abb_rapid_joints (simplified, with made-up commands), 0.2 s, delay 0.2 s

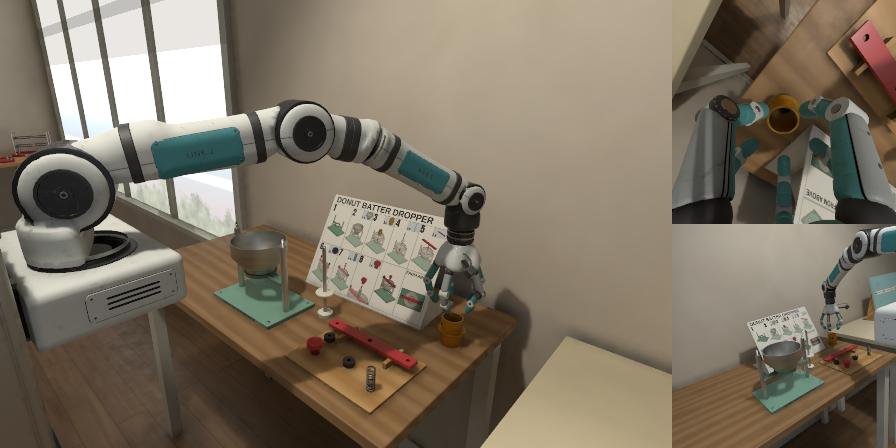R joints 22 74 45 0 61 -100, 734 -270 121, 0 0 -100, 20 98 0, 68, tips 0 -42 146, 40 -13 147, 24 34 146, -25 34 146, -40 -13 147. Torso joints 786. Base. Camera -89 -682 609, 68 66 -32, 70 -72 -1
MoveAbsJ [21.9,73.9,44.8,0.0,61.2,-100.1], v10, fine, tool0;
g_MoveTo 67.9;
Set_thumb [0.0,-42.0,146.4];
Set_index [40.1,-12.9,146.9];
Set_middle [24.4,34.0,146.4];
Set_ring [-24.7,34.1,146.4];
Set_little [-40.1,-12.9,146.9];
Set_torso [785.8];
Set_base [0.0,0.0,0.0];

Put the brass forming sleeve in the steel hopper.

MoveAbsJ [21.8,75.7,43.3,0.0,60.9,-100.0], v50, fine, tool0;
g_MoveTo 68.2;
Set_thumb [0.0,-42.2,146.5];
Set_index [40.0,-12.8,146.9];
Set_middle [24.2,33.9,146.1];
Set_ring [-24.4,33.9,146.1];
Set_little [-40.1,-12.8,146.9];
Set_base [-0.1,0.0,0.0];
